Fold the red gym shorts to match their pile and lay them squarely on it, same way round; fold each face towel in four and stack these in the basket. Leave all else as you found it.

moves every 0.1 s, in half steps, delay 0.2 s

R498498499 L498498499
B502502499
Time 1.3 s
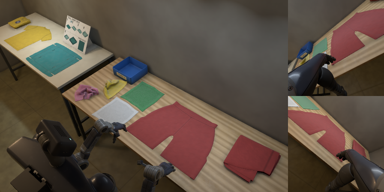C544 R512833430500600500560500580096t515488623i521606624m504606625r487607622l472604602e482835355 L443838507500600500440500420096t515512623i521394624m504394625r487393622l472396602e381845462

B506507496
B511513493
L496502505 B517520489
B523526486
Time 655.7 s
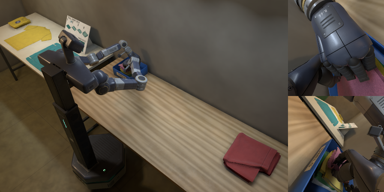C544 R445850703507595531427484566014t516536624i521565625m504564625r488560621l472562609e478800596 L460850720502596529418485556017t515467624i521434625m504434625r487439621l472437609e372811691

Rt499499500
R499500497t500499500i500501500 L500498496
R501500494498500499500 L501498494
R504498491 L504498491
R509498491 L507500490498500499500
R509498491499502497500t500499500 L509500489
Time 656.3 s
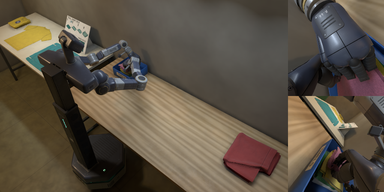C544 R446850702508595530427485567016t515534624i521566625m504564625r488560621l472562609e478800596 L461850719502596529418485556017t515467624i521434625m504434625r487439621l472437609e372811691

R509500489 L509498489499500497500
R509500489499500497500 L508498488499500497500
R508500488 L508498488499500497500
R507498490498500499500 L507498490
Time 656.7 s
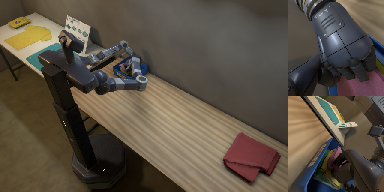C544 R448850700509595529427486567017t515533624i521566625m504564625r488560621l472562609e479800594 L463850717503596527418486556017t515467624i521434625m504434625r487439621l472437609e373810690

R506498492 L506500492498500499500
R504498495498500499500 L502500495
hold
hold
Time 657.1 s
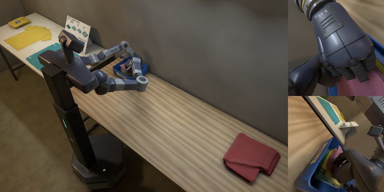C544 R450850698510595528427487567017t515533624i521566625m504564625r488560621l472562609e480800593 L465850715503596526418488556017t515467624i521434625m504434625r487439621l472437609e374810689

hold
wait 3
R498484499499500497500 L498482499499500497500
R496466498497500497500e505472509 L498466499497500497500
R494456499497500497500e505464513 L496456500497500497500
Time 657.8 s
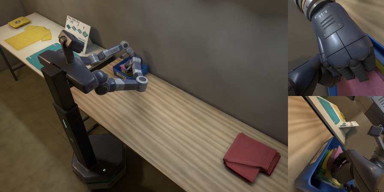C544 R450850698510596528427488567017t515533624i521566625m504564625r488560621l472562609e480798593 L465850715504596526418488556017t515467624i521434625m504434625r487439621l472437609e374810689

R492452503495500496500e503458517 L493450501496500494500t500504501i500501501m500501500r500496500l500496500
R485444509494500493500t500496501i500499500r500506500l500506500 L487442505493500492500
R479438513493500492500 L481438509493500492500
R481444509492504494500m500501500 L476446514493494492500
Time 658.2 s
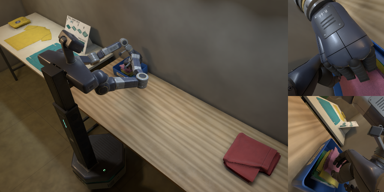C544 R449840699513596525427492568017t515533624i521566625m504564625r488560621l472562609e481789596 L464840716508597523418493556019t515468624i521434625m504435625r487437621l472435609e373808692

R488456503491510496500l500501500 L472456514492488494500
R494468493492518503500 L469466515492482499500e476498514
R499476487494524508500 L467472514493476501500e476498515
R505480480493526510500 L463476514495472502500
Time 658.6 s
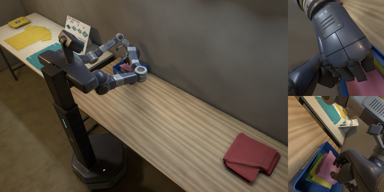C544 R446829701518597518430499572021t515529625i521565625m504565625r487566621l472567609e480780600 L459829719511598518414500551020t515471624i521435626m504435625r487435621l472433609e368807695

R506482476493528510500 L460478517494470504500
R507484475493528510500e507476484 L455480517492470503500
R507486475493528510500e507478485 L453484516493470501500
R508488477493528510500e506480481 L454486515493470501500
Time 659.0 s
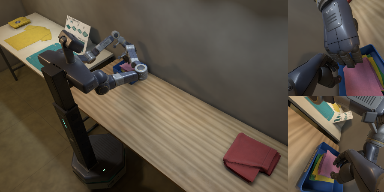C544 R447825695512599509449499586021t515529625i521565625m504565625r487566621l472567609e482775596 L449823723505599514404501529020t515471624i521435626m504435625r487435621l472433609e362809697

R507492479494528513500 L455488513492470503500
R506492481496528514500 L456488511492470503500
R507490484498526514500 L459486508493472501500
R506492483499526513500 L460492502491474500500
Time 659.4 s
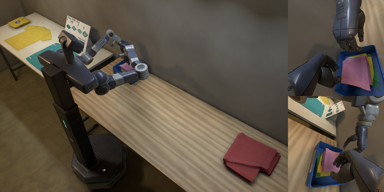C544 R448823691505600503466499594021t515529625i521565625m504565625r487566621l472567609e483771592 L440821726502600510400501508020t515471624i521435626m504435625r487435621l472433609e356813698

R505492485499526513500 L461492500489474500500
R505494485497524512500 L461492500489474500500
R504496486497522512500e503490488 L463494494490476498500
R505498489500520511500 L464494493492478499500
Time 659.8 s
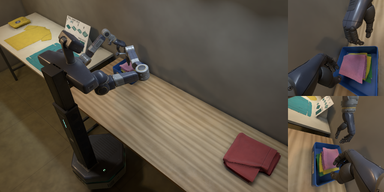C544 R450821688495600501486498599021t515529625i521565625m504565625r487566621l472567609e485770588 L432819727501600503401501487020t515471624i521435626m504435625r487435621l472433609e351816698

R505498489500520509500 L465496491492480499500
R505498489499518508500 L468496492492482499500
R504496491499516508500 L473496492494484499500
R501498492499514506500 L477498492496486500500
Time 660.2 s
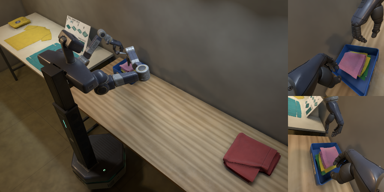C544 R451821686488599502502499600021t515529625i521565625m504565625r487566621l472567609e485768585 L424818725503600496404501470020t515471624i521435626m504435625r487435621l472433609e346820696

R501498494499512506500 L480500491496488500500
L487498494
hold
R499500497
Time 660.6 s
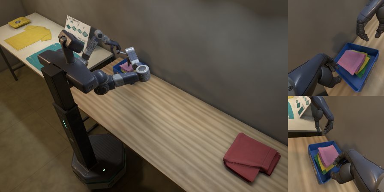C544 R451821685483598502512500599021t515529625i521565625m504565625r487566621l472567609e486768583 L419818724503600493408500461020t515471624i521435626m504435625r487435621l472433609e345822695

hold
hold
R499498497
Rt500495500i500504500m500504500r500504500l500504500 L496498498t500504500i500497500m500497500r500497500l500496500
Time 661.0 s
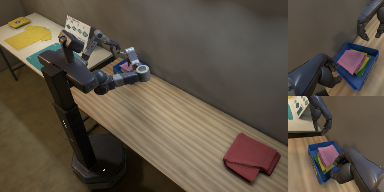C544 R451821684482598502512500599021t515529625i521565625m504565625r487566621l472567609e486768583 L419818724503600492408500461020t515471624i521435626m504435625r487435621l472433609e345822695

R500498491501502498500t500487500i500512500m500512500r500511500l500513500 L494498495500498500500t500512500i500489500m500488500r500489500l501489500
R500498485501506498500t500479499i500520500m500514500r500514501l500520500 L488498492t500520500i500481500m500480500r500482501l500480500
R499496478501508498500t500475500i500525501m500519501r500520501l500520499e501482483 L483498488501498498500t500525500i500475500m500475500r500476501l499478499
R498496475503508497500t500475500i500526500m500523501r500522500l501519495 L482496487501498498500t500527499i500474499m500480501r501478501l500478495
R499496473503510497500t500480499i500521498m500522500r500523500l501513495 L480496487501496498500t500521499i500480499m500478500r500476499l500483493
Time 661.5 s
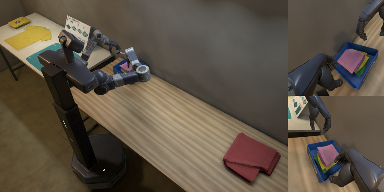C544 R451821682484599503516499599057t515510624i521585626m504580626r487581623l472587609e486766581 L417818722504600493408501460057t515489625i521417626m504416626r487417622l472413609e343823694

R501498472502512496500t500486498i500512498m500519499r500518499l500512494 L478496486t500515498m500485499r500484499l501491496
R501496468502512496500 L476496485501496498500i500494499m500490499l500494497
R500496465503512497500m500505499 L474496484501496498500l499495497
R500496465503512497500 L472496483501496498500e483508494
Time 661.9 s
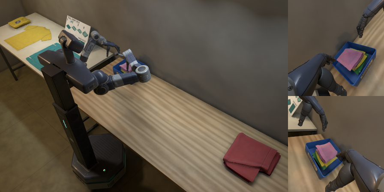C544 R452820675487599507525496597096t515488623i521606624m504606626r487606622l472603603e486763575 L412817719506600494410502457096t515512623i521396625m504394625r487393622l472398603e341826692

R501496463502514495500 L471496481501496498500
R499496462502514495500e502502475 L471494481501496498500
R499496462503514497500e504516471 L471494482501494498500
R502496461503516497500e503514473 L471496482501494498500
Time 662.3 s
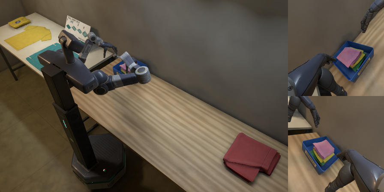C544 R452819668491599511534493594096t515487623i521606624m504606625r487606622l472604603e487761569 L406816716507600495411504454096t515512623i521396625m504394625r487393622l472398604e337828690

R500496461504514495500e501506474 L471496482501496498500
R500496461504514495500e500512476 L471494481501496498500
R499496462502514496500e503528479 L471496482501496498500e477504497
R500496465502514496500e502522481 L472496483501496498500e467498501
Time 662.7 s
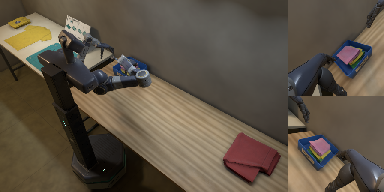C544 R453818660495599515544489589096t515487623i521606624m504606625r487606622l472604603e487764562 L400816712509599496413506451096t515512623i521396625m504394625r487393622l472398604e334831688

R499496467502512496500 L474496484501496498500e465496500
R499496469502512496500 L476496485501496498500e470498500
R500496471503512497500 L476496485e477498498
R501496474503510497500 L480496487500498500500e479500497
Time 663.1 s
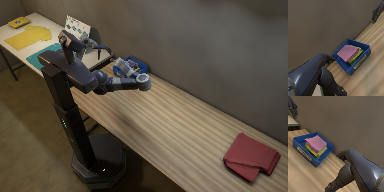C544 R453818653499599517553486584096t515487623i521606624m504606625r487606622l472604603e487766558 L395815709511599497415508448096t515512623i521396625m504394625r487393622l472398604e327831687

R500498476502508496500 L482496487501496498500e479498497
R499498478502508496500 L484498491e479498497
R499498482501506498500 L486498492500498500500e483498499
R500498491 Le491498500
